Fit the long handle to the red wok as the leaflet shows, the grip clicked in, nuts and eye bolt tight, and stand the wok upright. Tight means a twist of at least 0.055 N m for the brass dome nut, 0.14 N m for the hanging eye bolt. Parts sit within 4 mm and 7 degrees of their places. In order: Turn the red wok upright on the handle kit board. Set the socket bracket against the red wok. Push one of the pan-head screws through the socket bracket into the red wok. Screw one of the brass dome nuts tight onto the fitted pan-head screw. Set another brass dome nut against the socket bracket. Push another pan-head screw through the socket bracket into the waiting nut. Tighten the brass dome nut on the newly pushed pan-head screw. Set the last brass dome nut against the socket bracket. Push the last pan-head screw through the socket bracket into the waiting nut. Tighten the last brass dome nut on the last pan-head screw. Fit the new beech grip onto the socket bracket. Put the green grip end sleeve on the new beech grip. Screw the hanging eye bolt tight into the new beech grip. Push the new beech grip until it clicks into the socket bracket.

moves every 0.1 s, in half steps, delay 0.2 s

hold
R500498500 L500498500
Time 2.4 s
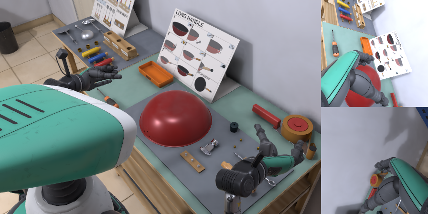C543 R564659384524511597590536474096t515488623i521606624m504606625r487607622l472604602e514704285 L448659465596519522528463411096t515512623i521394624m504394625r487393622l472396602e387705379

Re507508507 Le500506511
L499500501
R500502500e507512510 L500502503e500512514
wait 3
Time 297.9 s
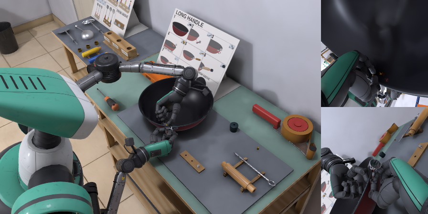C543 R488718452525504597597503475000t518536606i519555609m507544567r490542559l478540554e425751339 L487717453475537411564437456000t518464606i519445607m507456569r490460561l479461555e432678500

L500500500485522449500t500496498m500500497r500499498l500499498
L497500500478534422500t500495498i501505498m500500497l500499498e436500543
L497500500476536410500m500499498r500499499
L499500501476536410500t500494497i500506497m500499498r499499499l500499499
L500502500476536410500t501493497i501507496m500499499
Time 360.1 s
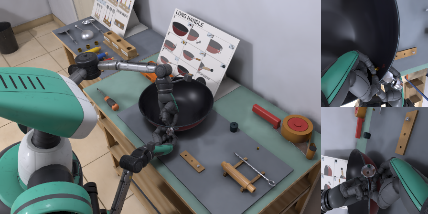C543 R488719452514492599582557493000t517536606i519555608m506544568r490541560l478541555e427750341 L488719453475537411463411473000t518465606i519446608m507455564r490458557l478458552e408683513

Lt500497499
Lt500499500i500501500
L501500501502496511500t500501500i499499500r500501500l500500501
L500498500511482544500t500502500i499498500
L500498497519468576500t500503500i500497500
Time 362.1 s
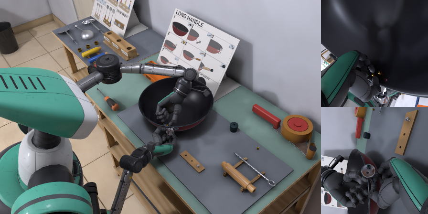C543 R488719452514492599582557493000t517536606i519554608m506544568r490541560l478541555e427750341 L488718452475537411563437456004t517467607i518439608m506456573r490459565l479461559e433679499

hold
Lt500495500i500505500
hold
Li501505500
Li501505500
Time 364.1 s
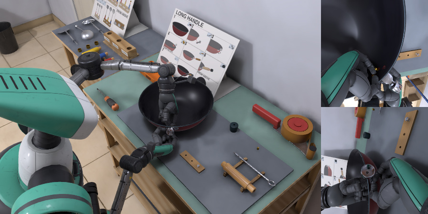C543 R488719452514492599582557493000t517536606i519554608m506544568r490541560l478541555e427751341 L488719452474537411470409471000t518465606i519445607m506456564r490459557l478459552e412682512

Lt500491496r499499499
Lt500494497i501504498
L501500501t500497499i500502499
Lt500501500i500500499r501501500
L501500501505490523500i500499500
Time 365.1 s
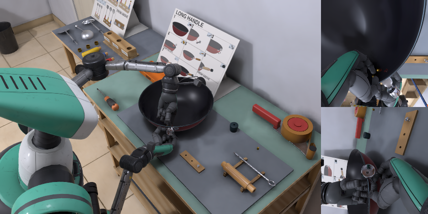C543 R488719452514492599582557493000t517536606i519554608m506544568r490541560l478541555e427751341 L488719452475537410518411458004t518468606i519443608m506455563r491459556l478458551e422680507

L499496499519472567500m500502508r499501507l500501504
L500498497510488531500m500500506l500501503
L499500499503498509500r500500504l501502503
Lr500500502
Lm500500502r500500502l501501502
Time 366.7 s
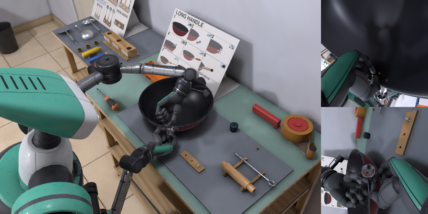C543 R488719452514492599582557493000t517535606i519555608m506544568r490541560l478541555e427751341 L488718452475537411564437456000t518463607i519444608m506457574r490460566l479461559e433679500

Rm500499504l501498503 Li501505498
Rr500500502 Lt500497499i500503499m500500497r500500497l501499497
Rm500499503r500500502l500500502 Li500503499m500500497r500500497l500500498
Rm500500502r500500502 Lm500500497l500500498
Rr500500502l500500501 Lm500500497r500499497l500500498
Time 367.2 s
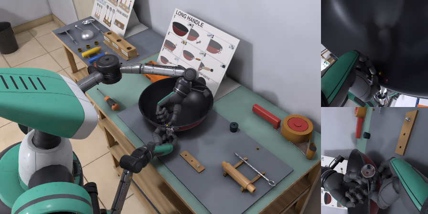C543 R488719452514492599582557493000t517535606i519558608m506543571r490541563l479539557e427751341 L488718453475537411564437456000t518464606i519445608m506457571r490460563l479461556e433679500

Rm500501501
Rr500499501 Lm500500497l500499499
hold
L499500499m500499498r500499499l500499499
L497500497
hold
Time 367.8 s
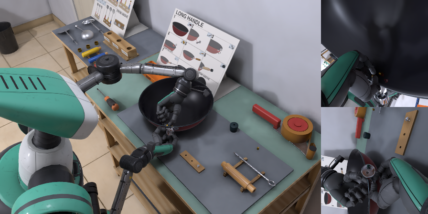C543 R488719452514492599582557493000t517535606i519558608m506543574r490540566l479539559e427751341 L488718453475537411564437456000t518464606i519445608m507457566r490459559l478460553e433679500

R499498501
Li501504498
hold
R500500500 Lt501496498
Lr499499499
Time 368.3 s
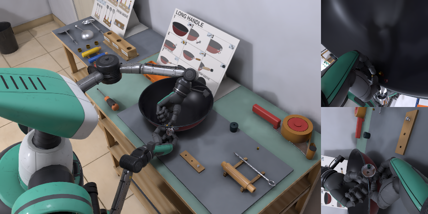C543 R488719452514492599582557493000t517535606i519558608m506543574r490540566l479539559e427751341 L487718452475537411564437456000t518464606i519445608m507456565r490458558l478459553e433679500

Ri499501500 Lt500496498m500500499
Lt500495498i501505498l500499499
Lt500494497i501506497m500499498r500499499
hold
Rt500501500 Lt501492497i501507496r500499499
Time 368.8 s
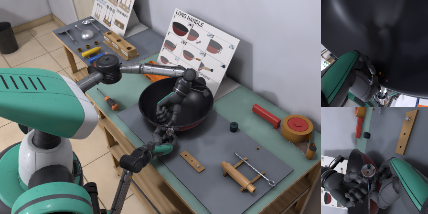C543 R488719452514492599582557493000t517535606i518558607m506543574r490540566l479539559e427751341 L487718452475537411564437456000t518464606i519446608m507456564r490458557l478458552e433679500

Rt500503500i500497501m500500501l500500501 Lt501492496l500500499
Rt500499500i500496501 Lr500500499
R501498501t500499500i500495500 L500500497
R501498501
Rt501504498i501497498m500500499l500500499
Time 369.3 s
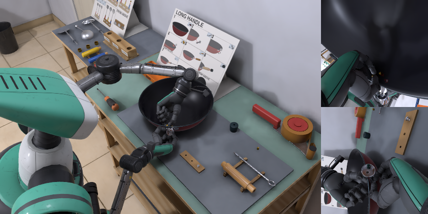C543 R488719452514492599582557493000t517536607i519555608m507543574r490540566l478539560e427751341 L487718452475537411564437456000t518464606i520446608m507455563r490457556l478458551e433679500

Rt501505498m500500497r500500498l501501498
Rt501505498r500500497l501500497
Rm500500497
Rm500500497r500501498l500500498
hold
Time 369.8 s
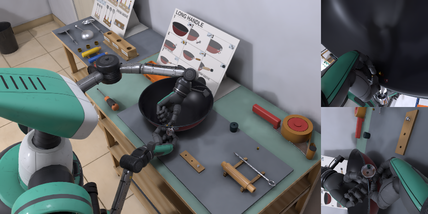C543 R488719452514492599582557493000t518536606i519555608m507543572r490540563l479539557e427751341 L488718452475537411564437456000t518464606i520446608m507455563r490457556l478458551e433679500

Rl500501499
hold
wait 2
R500498500 L499500499490514463500
L499502499480530426500
L497502500476538410500e422504549
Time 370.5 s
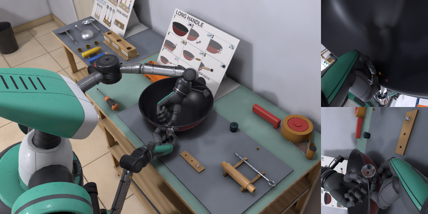C543 R488719452514492599582557493000t518536606i519555608m507543569r490541562l479540556e427751341 L488718452475537411561435456000t518464606i520446608m507455563r490457556l478458551e433679500

Rt501505498i500496498m500500499r499500499l500500499 L499502501476538410500
R500500500 L500502500474538409500
Rt501506497i501495497m500501498r500501498 L500504500477534414500
R500500500 L499502501486522444500
Rt501508497i501494497m500501498r500501498l500501498
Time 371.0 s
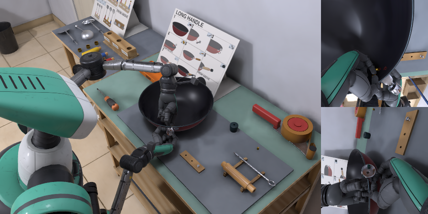C543 R488719452514492599582557493000t517536606i519555608m507543568r490541561l478540555e427750341 L488719452474537411479408468000t518464606i520446608m507455563r490457556l478458551e415682511

Rt501508496i501493496m500500498r500500498
hold
Rt502509495i502492495m500500498r500501498l500501499 Lt500494498i501506497
Lt500498499i500502499
L501500501503498506500t500501500i500499500
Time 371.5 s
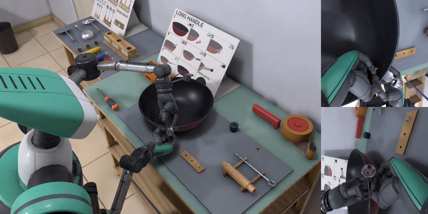C543 R488719452514492599582557493000t517536606i519555608m507544565r490542558l478541553e427750341 L488719453475537411463411474000t519464606i520446608m507455563r490457556l478458551e408684513

Rt502510495i501491495m500501499r500500499l501500499 L500500500510484537500t500501500i500498500
L499500499519470570500t500502500i500497500e562480478
L500498497524464587500t500503500i500497500
L500496497524462590500t500503500i500497500
L500496497526462591500t499501500i499496500m500501503r500501502l500501501
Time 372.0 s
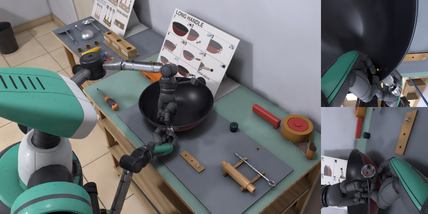C543 R488719452514492599582557493000t518536606i520555608m507545563r490543557l479542552e427750341 L487719453475537410498407462002t519466606i520444608m507455563r490457556l478458551e414682511

L499496499523466586500t499499500m500501507r500500504l501503503
L499498499515480554500t499498500i499498500m500502507r500501504l500501504
L500498500t499499500m500501507r500502506l501501503
Lr500502505l501501505
L500498500500500500500m500500503r500501504
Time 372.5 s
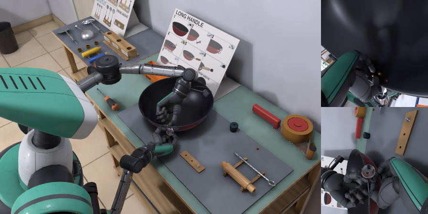C543 R488719452514492599582557493000t518536606i520555608m507545563r490543557l479542551e427750341 L487718452475537411563437456004t519467606i519439608m507457570r490458560l478460554e432680500

Ll500500504
Lt500498500i500503500r500500502l500500502
Lt500495500i500505500
Li500505500
Li500505500
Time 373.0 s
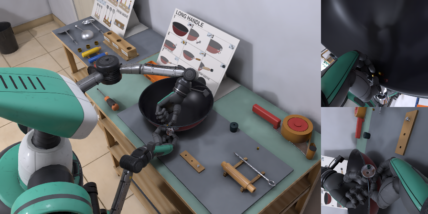C543 R488719452514492599582557493000t518536606i520555608m507545563r490543557l479542551e427750341 L488718452475537411564437456001t518465606i519442608m507457574r490460566l478461559e433680500

Lt500503500i500501500
L499500499t500500498i501503498r500500499l500500499
Lt500496496i501505496m500500497r500500497l501500497
hold
Lt500497499m500500497r500500497l501499497
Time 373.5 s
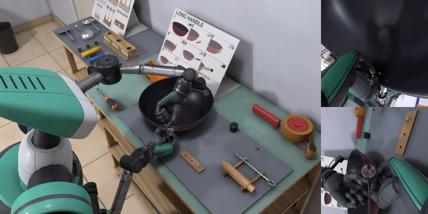C543 R488719452514492599582557493000t518536606i520555608m507545563r490543557l479542551e427750341 L487718452475537411564437456000t518465606i519445608m507457574r490460565l478461559e433680500

Li501504498m500500497r500500497l501499497
L500500500497502494500i500503499m500500497e496492504
L500500500490516463500m500500497r500500497l500500498
L499502501481530430500m500500497l500499498
L499502501476536413500i501504498r500499498
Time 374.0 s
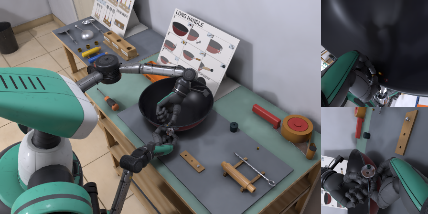C543 R488719452514492599582557493000t518536606i520555608m507545563r490543557l479542551e427750341 L488718452475537411560433456000t518464605i519445607m507457568r490460561l479460555e432679500

L499502501476536410500t500496499m500499498r500499498
L501502501476536410500t500495498i501505498m500499498l500499499
L501502501478534416500t501494497i501505497m500499498r500499498l500499499e420514532
L500500500486522447500t501493497i501506497m500499498l500499499
L499500501495508480500t501492496i501506496
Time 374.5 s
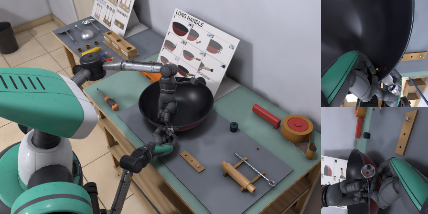C543 R488719452514492599582557493000t518536606i520555608m507545563r490543557l479542551e427750341 L488719452475537411479408468000t518465606i519446608m507456565r490459558l479459552e414682511

Lt500493497i501505497r499499499l500500499
Lt500496498i501503498
Li500502499
Lm500500501r500500501l500500501
Lt500498499i500501499
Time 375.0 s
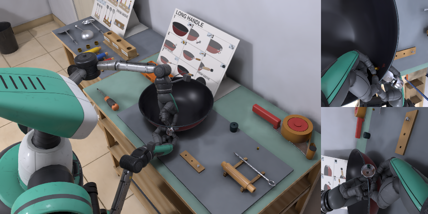C543 R488719452514492599582557493000t518536606i520555608m507545563r490543557l479542551e427750341 L488719453475538411462411473000t518465606i519446608m507455563r490457556l478458551e408683513

L501500501t500499500i501500500m500500499r500500499l501500500
L500500503505492520500t500501500i500499500m500500499r500500499l500500499
L500500500514476556500t500502500i500498500
L499498496520466580500t500503500i500497500
L499498496524464590500t500503500i500497500
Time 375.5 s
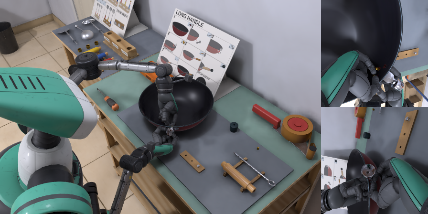C543 R488719452514492599582557493000t518536606i520555608m507545563r490543557l479542551e427750341 L488719453475537411474409469001t518465607i519445608m507455563r490458556l478458551e409683513

L500496497526464591500t500501500i500496500m500501503r500501502l501500501e583482454
L500496497526464591500t500499500i499497500m500501506r500501504l500500503
L500496497521472571500l501501503
L500498497510486534500t499499500m499500506r500501506l501502506
L499500499503496509500m499500506r500501505l501501503
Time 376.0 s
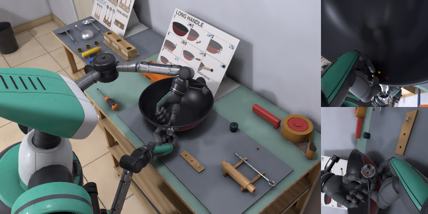C543 R488719452514492599582557493000t518536606i520555608m507545563r490543557l479542551e427751341 L488718452475537411556430455004t518467606i519440607m507456567r490459559l478458553e429679503

Lr500501505l500500503
Lr500500502l500500502
Lt500495500i500505500r500500502l500501503
Lm500500501
hold
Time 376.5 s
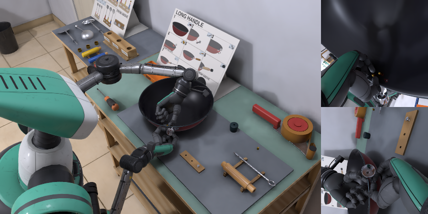C543 R488719452514492599582557493000t518536606i520555608m507545563r490543557l479542551e427751341 L488718452475537411564437456004t517467606i518439608m506456574r490460565l478460558e433679500

Lt500503500i500505500
Lt500501499i500502499r500500499
Lt501497497i501504497m500500497r500500497l501500497
L500498500t501493496i501506496
Lm500500497r500500497
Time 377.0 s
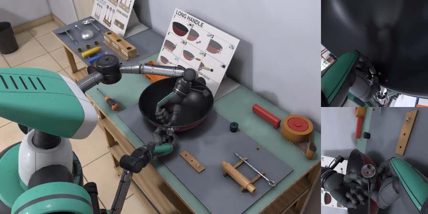C543 R488719452514492599582557493000t518536606i520555608m507545563r490543557l479542551e427751341 L488718452475537411564437456000t517465606i519445608m506457574r490460566l478461560e433679500

Lt501493497i502507497m500500497r500500497l501499497
Lt500495498i501505498m500500497r500500497
L500500500495508480500t500497499i500503499m500500497r500500497
L500502500485524446500m500500497r500500497l500500498
L499502501477534420500m500500497r500499498
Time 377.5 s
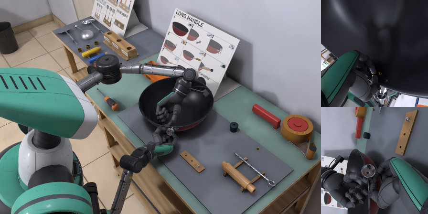C543 R488719452514492599582557493000t518536606i520555608m507545563r490543557l479542551e427751341 L488718452475537411562436456000t518464606i519445608m506456569r490460561l479460555e433679500

L499502501476536410500l500499498e421506547
L499502501476536410500t501496498i501504498m500499498r500499499
L501502501476538410500t501495497i501505497m500499498r500499498
L501502501482528429500t500494497l500499499
L499500501491512464500t500493496m500499498r499499499
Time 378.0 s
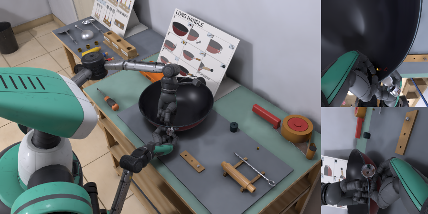C543 R488719452514492599582557493000t518536607i520555608m507545563r490543557l479542551e427750341 L488719452475537411487407465000t518464606i519445608m506456565r490459558l479459552e416681510

Lt500492496i501506497r499499499
Li501506496l500500499
L500500500500500500500t500494497i501504497r500499499
Lt500497498i501502499
Lm500501501r500500501l500500501
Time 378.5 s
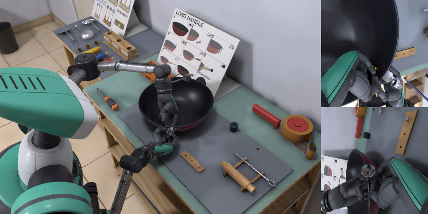C543 R488719452514492599582557493000t518536607i520555608m507545563r490543557l479542551e427750341 L488719452475537411462411473000t518465606i519446608m506455563r490458556l478458551e408684513

Li500502499m500501502
Lt500498499m500500501
L501500501t500499500i500501500m500499499r500500499l500500499
L501500504503496509500t500501500i500499500
L499498501510484540500t500501500i500498500
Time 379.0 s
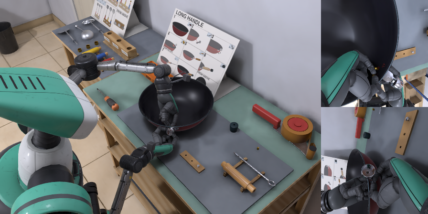C543 R488719452514492599582557493000t518536607i520555608m507545563r490543557l479542551e427750341 L488719452475538411462411473000t518465606i519445607m506455564r490458557l478458552e408684513

L500498497519470573500t500502500i500497500
L502498496523464588500t500503500i500497500e585476464
L500498497526462591500t500502500i500497500m500500501l501500501
L499496499526464591500t500499500i500497500m500501505r500502503l501502503
L497496497523468583500i499498500m500502507r500501506l501503504
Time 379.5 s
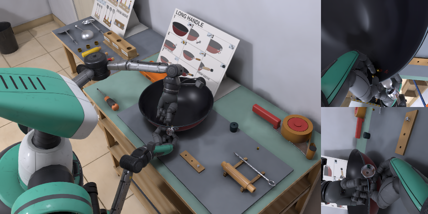C543 R488719452514492599582557493000t518536607i520555608m507545563r490543557l479542551e427750341 L488719453475537410518411459004t518468606i519442607m506454563r490458556l478458551e419681509

L500496497514480550500m500502507r500501505l500501504
Lm500500506l500500503
L499500501501500504500m500500504r500500502l500500502
L499500499r500500502
Lm500500502r500500502l501500502
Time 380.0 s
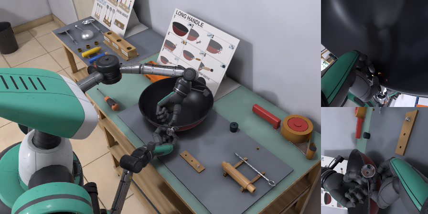C543 R488719452514492599582557493000t518536607i520555608m507545563r490543557l479542551e427751341 L488718452475537411563437456003t518466606i518440608m506456572r490459562l478460556e433680500

Lt499497500i500503500r500500503l501500503
Lt499496500i500505500
L499500501t500496500
Li500505500
Lt500501499i500501499
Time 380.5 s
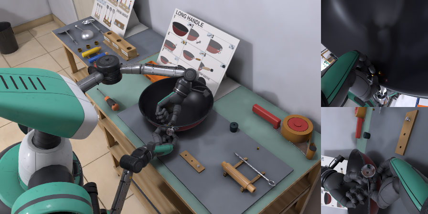C543 R488719452514492599582557493000t518536607i520555608m507545563r490543557l479542551e427751341 L488718452475537411564437455000t517464606i518443608m506457574r490459566l479461559e433680499

Lt501498497i501504497m500500498r500500498l500500498
Lt501494496i501506496m500500497r500500497
Lt501494497i501505498m500500497l501500497
Lm500500497r500500497
Lm500500497r500500497l501499498
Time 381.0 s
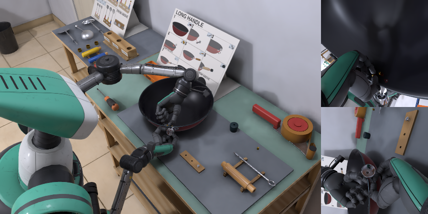C543 R488719452514492599582557493000t518536607i520555608m507545563r490543557l479542551e427751341 L488718452475537411564437456000t518464606i519445607m506456571r490459563l479461557e433680500

L500498500497502491500m500500497l500500498
L500500500489516459500m500500497r500500497l500500498
L499502501480530426500i501505497m500500497l500500498e441498542
L499502501476536413500t501493497i501506497m500500497r500499497l500499498
L499502501476538410500t501492496i501506497m500500497l500499498
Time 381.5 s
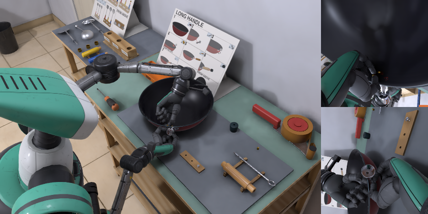C543 R488719452514492599582557493000t518536607i520555608m507545563r490543557l479542551e427751341 L488718452475537411546423455000t518464606i519445607m506456567r490460560l479460554e430680502

L501502501476538410500t501491495i501507496r500499498l500499498
L500502500477534417500t501490495i501508496m500499498r500499498
L499502501487520449500l500499499
Lm500499499r499499499
hold
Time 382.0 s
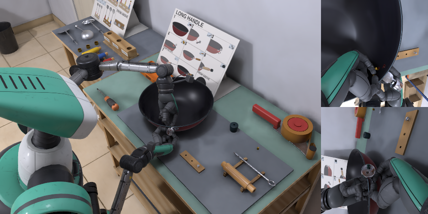C543 R488719452514492599582557493000t518536607i520555608m507545563r490543557l479542551e427750341 L488719452474537411465410473000t518464606i519445607m507456563r490458556l478459551e410683512

hold
L500500503t500492496i501505497
L500500503501496507500t500498499i500502499
L500500500509484538500t500501500i500499500
L499500499518470571500t500502500i500498500e566478476
L500498497523464588500t500503500i500497500
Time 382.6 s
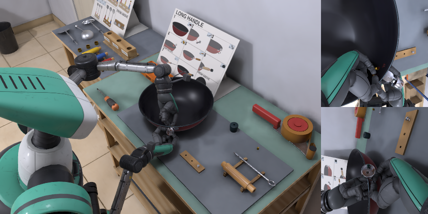C543 R488719452514492599582557493000t518536607i520555608m507545563r490543557l479542551e427750341 L488719453475538411467410471000t518465607i519445608m507455563r490458556l478458551e411683512

L500496497526462591500t500503500i499497500
L500498497526462591500i499496500m500501502r500501502l500501501
L499496499523466586500t500499500m500501506r501503503l500500503
L499498499515480554500m500502507r500501506l500501504
L500498497506492521500m500501507r500501504l501503504
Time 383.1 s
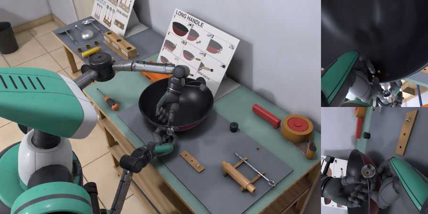C543 R488719452514492599582557493000t518536607i520555608m507545563r490543557l479542551e427750341 L488718452476537410549425456005t518468607i518441608m507456564r490458557l478459552e430680501

Lt499500500m500500505r500500503l501502505
Lr500500502
L500500500m500500502r500500502
Rt503510495i501491494m500500499r499501499l500500499 Lt500495500i501505500m500500502r500500504l500500502
Lr500500503
